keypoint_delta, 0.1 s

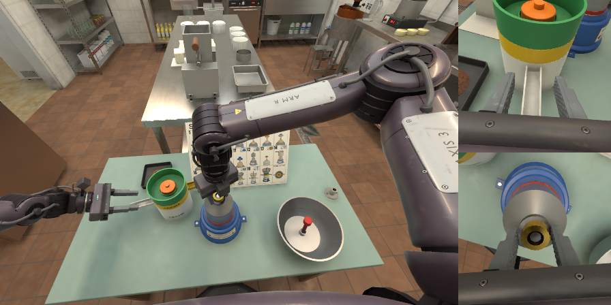R -32 505 265, 0 100 0, 85 0 52, 40. L -330 589 293, 82 50 29, 34 0 -94, 48. Base. Camera 718, 0 75 66, 100 0 0

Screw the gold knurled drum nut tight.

R501500500507499482492499518 L500500500 B500500500
